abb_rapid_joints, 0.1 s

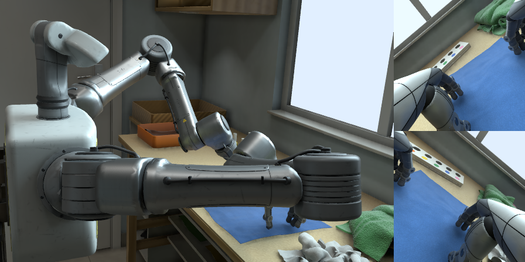R joints 86 56 -88 129 50 -78 100, 600 -98 25, -1 0 -100, 100 0 -1, 53, tips 13 16 134, 25 85 135, 6 86 135, -11 86 131. L joints 112 52 -119 129 50 -58 116, 601 91 24, 0 0 -100, -100 0 0, 53, tips 13 -16 134, 25 -85 135, 6 -85 135, -11 -86 131. Torso joints 529. Base. Camera -30 -917 517, 40 88 -25, 91 -41 5
T_ROB_R: MoveAbsJ [86.4,55.8,-87.8,129.5,49.8,-78.2,100.0], vmax, fine, tool0;
T_ROB_R: g_MoveTo 52.9;
T_ROB_R: Set_thumb [13.0,16.4,134.2];
T_ROB_R: Set_index [24.9,85.2,135.0];
T_ROB_R: Set_middle [6.5,85.9,135.3];
T_ROB_R: Set_ring [-11.5,85.9,131.3];
T_ROB_L: MoveAbsJ [111.7,52.4,-118.7,128.9,49.7,-58.0,115.7], vmax, fine, tool0;
T_ROB_L: g_MoveTo 52.9;
T_ROB_L: Set_thumb [12.9,-16.1,134.3];
T_ROB_L: Set_index [24.9,-85.1,135.5];
T_ROB_L: Set_middle [6.5,-85.3,135.1];
T_ROB_L: Set_ring [-11.4,-86.3,131.2];
Set_torso [529.3];
Set_base [0.0,0.0,0.0];

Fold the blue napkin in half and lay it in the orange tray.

T_ROB_R: MoveAbsJ [86.0,55.6,-88.0,129.3,49.1,-78.1,100.2], vmax, fine, tool0;
T_ROB_R: g_MoveTo 53.2;
T_ROB_R: Set_thumb [12.6,16.2,134.2];
T_ROB_R: Set_index [24.9,85.4,135.1];
T_ROB_R: Set_ring [-11.4,86.1,131.3];
T_ROB_L: MoveAbsJ [111.0,52.1,-118.7,128.8,49.0,-58.2,116.1], vmax, fine, tool0;
T_ROB_L: g_MoveTo 52.7;
T_ROB_L: Set_index [24.8,-85.1,135.6];
T_ROB_L: Set_middle [6.5,-85.0,135.1];
T_ROB_L: Set_ring [-11.4,-85.8,131.2];
Set_torso [528.1];
Set_base [-0.1,-0.1,0.0];
